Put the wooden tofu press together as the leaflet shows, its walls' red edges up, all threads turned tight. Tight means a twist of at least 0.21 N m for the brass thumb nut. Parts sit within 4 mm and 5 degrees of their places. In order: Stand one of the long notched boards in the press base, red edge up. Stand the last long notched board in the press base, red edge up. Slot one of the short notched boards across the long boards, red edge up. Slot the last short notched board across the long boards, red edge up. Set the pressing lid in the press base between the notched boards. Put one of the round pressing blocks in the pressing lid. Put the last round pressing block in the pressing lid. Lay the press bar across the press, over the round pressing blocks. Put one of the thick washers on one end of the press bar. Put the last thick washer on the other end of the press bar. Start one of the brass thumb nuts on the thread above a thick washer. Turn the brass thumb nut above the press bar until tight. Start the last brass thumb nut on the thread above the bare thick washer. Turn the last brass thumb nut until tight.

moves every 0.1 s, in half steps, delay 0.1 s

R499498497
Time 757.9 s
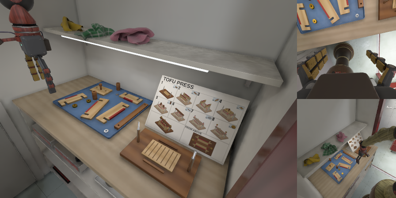C532 R408566368499600499574500432132e348421325

B502498500
B508492500
B517484500
B524476499
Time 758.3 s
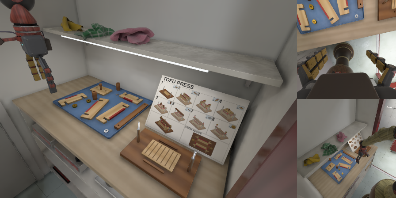C532 R409565368500600499574500432132e350421326

B530470499
B534466499
B536465499
B535466499
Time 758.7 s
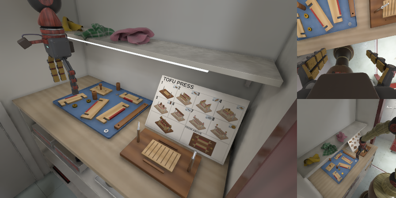C532 R430566369499600499574500432132e367422327

B532469500
B528473500
B521479499
B513487499
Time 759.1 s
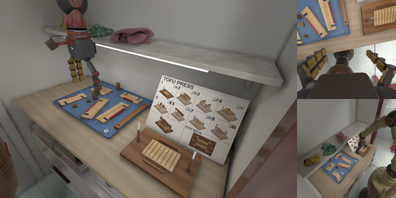C532 R447566369499600499573500432132e385421327

hold
hold
hold
hold
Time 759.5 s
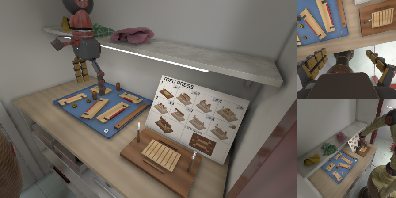C532 R449565369500600499573500432132e389421327

hold
hold
hold
hold
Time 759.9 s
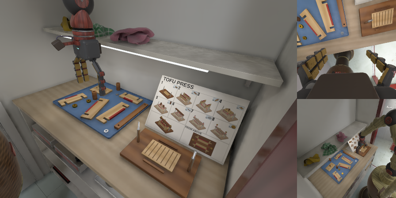C532 R450566370499600499573500432132e390421327

hold
hold
hold
hold
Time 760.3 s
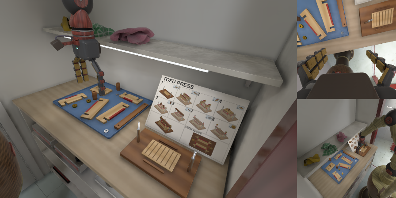C532 R450566369499600499573500432132e390421327

hold
R499496497
Re500510500
hold
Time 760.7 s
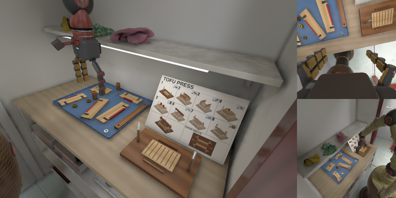C532 R450566370499600499573500432132e390421327

Re496514499
Re494514498
Re495518496
Re495516496
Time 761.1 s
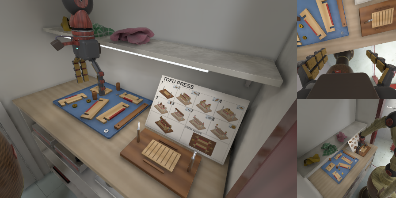C532 R450566369499600499573500432132e388423326

Re495518496
Re493520496
Re491522495
Re490524492
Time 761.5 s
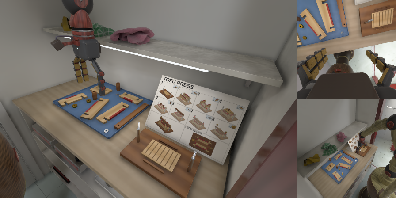C532 R450566370500600499573500432132e386427324

R499496497e490526492
Re490528492
Re490528492
Re489528494
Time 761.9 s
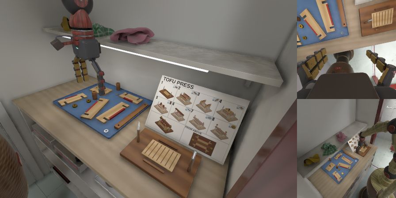C532 R450566369500600499573500432132e382431322

Re491528495
Re491528495
Re491528495
Re491528495
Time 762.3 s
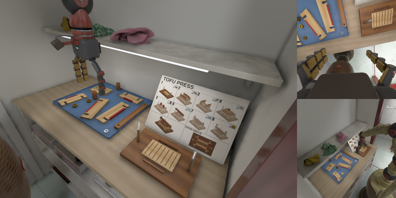C532 R450566370500600499573500432132e379437319

R499496497e493528496
Re493528496
Re493528496
Re495528496
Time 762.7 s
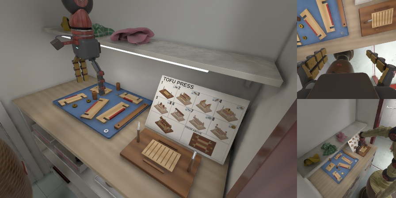C532 R450565369500600499573500432132e376443317

Re495528496
Re495528496
Re497528497
Re495528496
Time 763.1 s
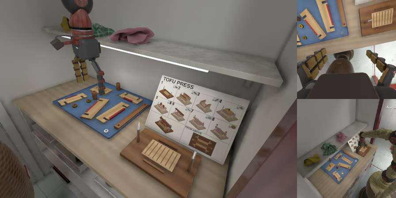C532 R450565369500600499573500432132e374448316

Re495528496
Re496528499
Re497526497
Re497526497
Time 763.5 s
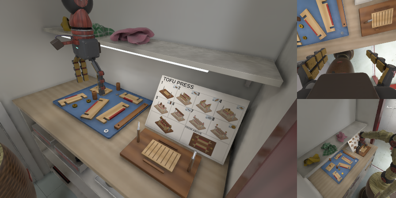C532 R450565369500600499573500432132e372454314

Re497528497
R499498497e497528497
Re497528497
Re499528497
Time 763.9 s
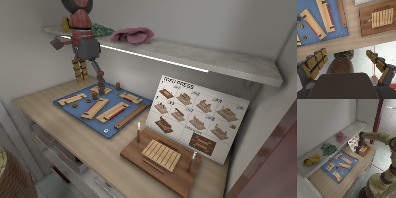C532 R450565369500600499573500432132e370459313

Re498528499
Re498528499
Re498528499
Re498528499
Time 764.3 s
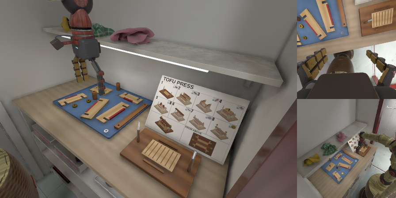C532 R450565369500600499573500432132e368465312

Re498528499
Re498528499
Re500528500
Re500528500
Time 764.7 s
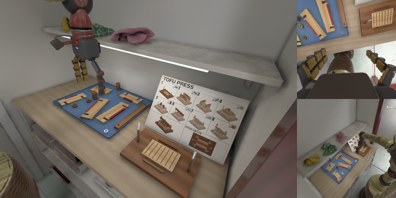C532 R450565369500600499573500432132e367471311

R499498497e500528500
Re500528500
Re500528500
Re502528501
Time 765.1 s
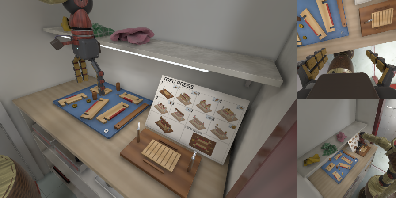C532 R450566369499600499573500432132e366477310

Re502528501
Re502528501
Re502528501
Re502528501
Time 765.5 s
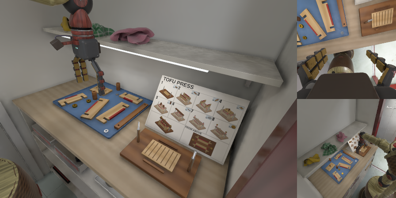C532 R450565369500600499573500432132e365482310

R499498497e502528501
Re504528501
Re504528501
Re504528501
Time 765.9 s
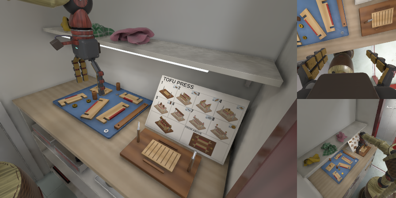C532 R450565369500600499573500432132e365490309

Re504528501
R499498497e504528501
Re503528503
Re505528504
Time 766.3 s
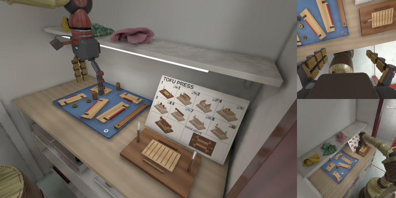C532 R450566369500600499573500432132e364494309

Re505526504
Re505520504
Re505514504
R499498497e506510506
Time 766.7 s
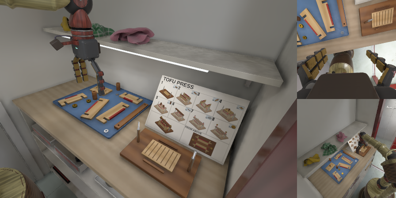C532 R450566369499600499573500432132e364499309

Re506508506
Re505506504
hold
hold
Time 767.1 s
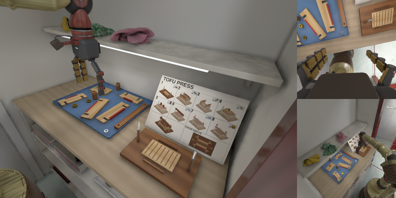C532 R450566369499600499573500432132e365501309

hold
R493514515500496500460
R485530533500492500460
R474554559500486500460
R467568575502482501500
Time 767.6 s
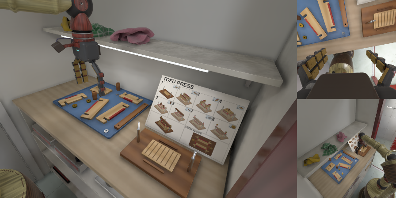C532 R449569373499600499575500434132e365501310

R462580584502480501460
R462580584502480501460
R461580586503480499461
R463580587504480499500
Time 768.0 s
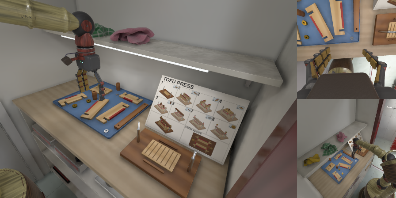C532 R441585390499600498583500445108e369503317

R461580586504478501500
R463582587502478501500
R463582587502480501500
R463580587504480501500
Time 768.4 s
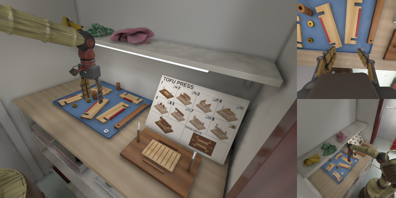C532 R434603409500600498591500458078e373506328

R464578585504480499500
R466576579504480499500
R473560565504484501500
R481540544502488501500
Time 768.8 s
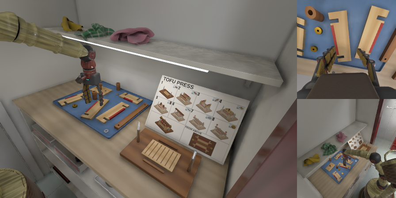C532 R426620427500600499596500472078e377512342

R491518520
hold
hold
hold
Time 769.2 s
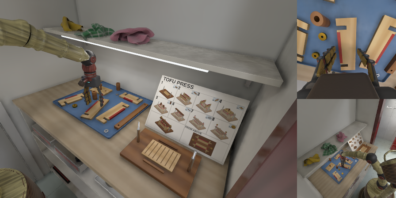C532 R424626433500600499597500477078e378515347

hold
R501496498
R501494496
hold
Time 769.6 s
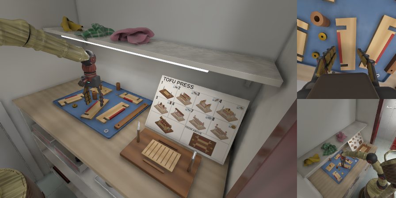C532 R424626433500600500597500477078e378515347

hold
hold
R503508499
R504518499
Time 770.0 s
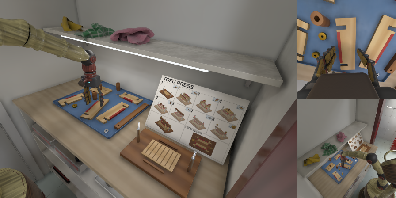C532 R424626433500600500597500477078e379515347

R505530497
R501530496
R499520496
R499504497
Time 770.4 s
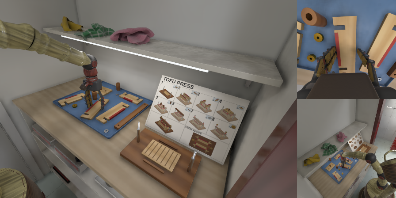C532 R424632433500600499597500477078e380517349

hold
hold
R501496498500500500460
R501496498500500500460
R501496498500500500460
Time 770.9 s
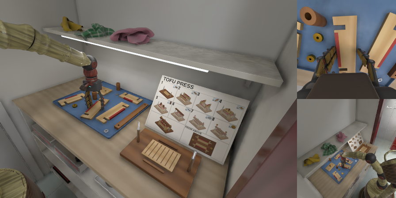C532 R424632433500600499597500477078e380517349

hold
R499498496502500501460
R499498496502500501460
R499498496500500500490
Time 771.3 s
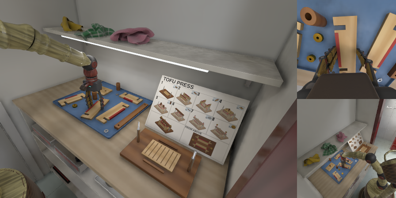C532 R424632433500600500597500477069e380517349

R501498498500500500490
R501498498500500500490
hold
hold
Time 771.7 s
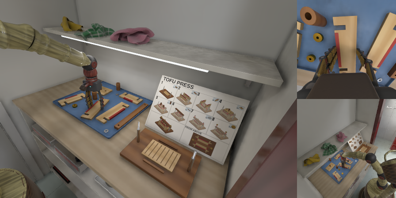C532 R424632433500600500597500477069e380517349

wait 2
R499490497
R501482496
R505470491
R513466479
R533470450500498500500
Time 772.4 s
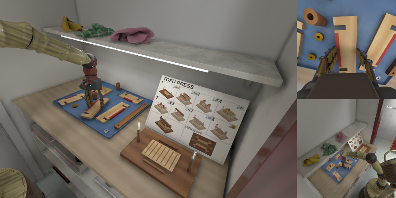C532 R425629432500600500597500477069e379516348

R553480421500494500500
R568488402500494500500
R572492395500494500500
R573494393498494499500
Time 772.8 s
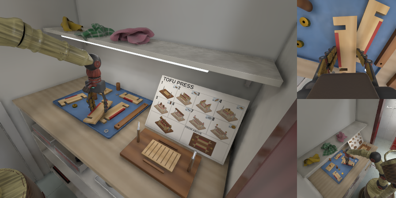C532 R437625416499600501598501480069e380513339

R573494391498492499500
R575494392499492497500
R575494392499494497500
R573496391496494499500
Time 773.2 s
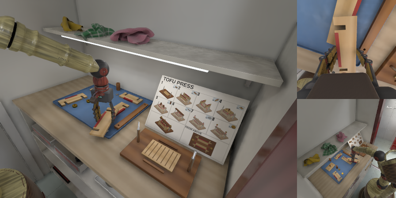C532 R452625394499600501599501486069e382510329

R575496392496494499500
R575496392499492497500
R575496392499492497500
R573496393498494499500
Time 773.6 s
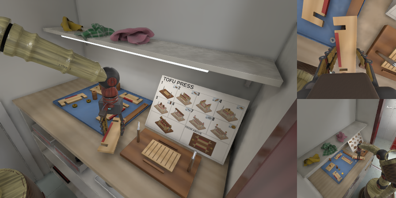C532 R467625371499600501600501491069e386510322

R571496399496494499500
R556498419497494497500
R538498443
R518496470
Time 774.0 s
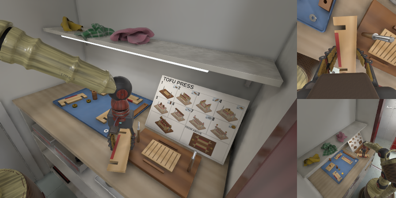C532 R481625352499600501600501495069e392511317

hold
hold
hold
hold
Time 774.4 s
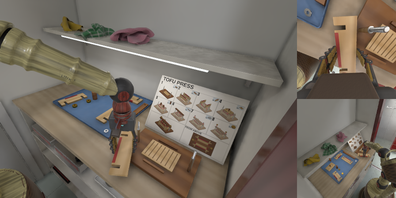C532 R482625350500600500600500495069e393511316

hold
hold
R496496501
hold
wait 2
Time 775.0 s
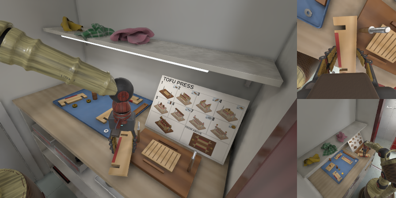C532 R482625350500600500600500495069e393511316

R495502503
R492510506501498503500
R492514506
R497514503500500500500
hold
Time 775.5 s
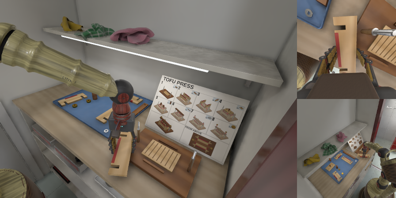C532 R481627351499600500600501496069e393511317

hold
R498500499500500500510
hold
hold
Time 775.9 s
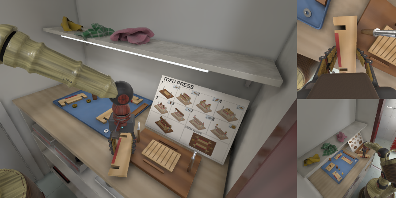C532 R481628351499600500600501496069e394512317

hold
hold
hold
R496496499501500498500
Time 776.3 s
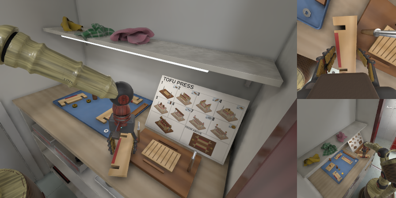C532 R481629351499600500600501496079e394512317

R494494500499500483500
R490492499499500464500
R484488499497500451500
R482488498497500444500
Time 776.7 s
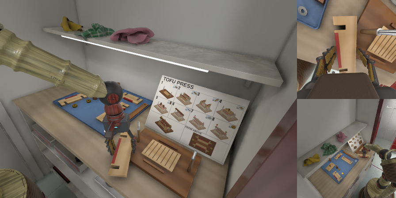C532 R480628351516599499599484496079e387510316

R485492501497500446500
R485496501499500451500
R489496503500500456500
R489494501500500456500
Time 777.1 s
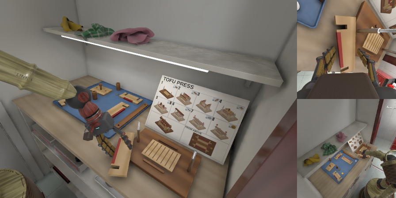C532 R477627351551586497586449496079e369508310

R492490499498500455500
R494490498498500455500
R501492498498500453500
R504494499499500464500
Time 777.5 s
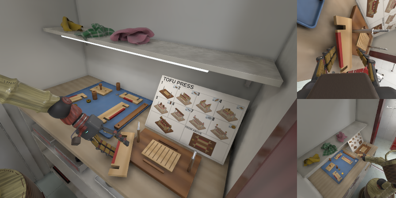C532 R476626351576565496565424497079e357517304

R509494499500500481500
hold
hold
hold
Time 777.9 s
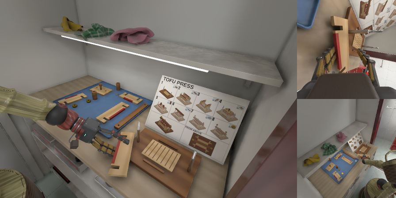C532 R477626352583555496555417498079e354525302

hold
R501498498
R501498498
hold
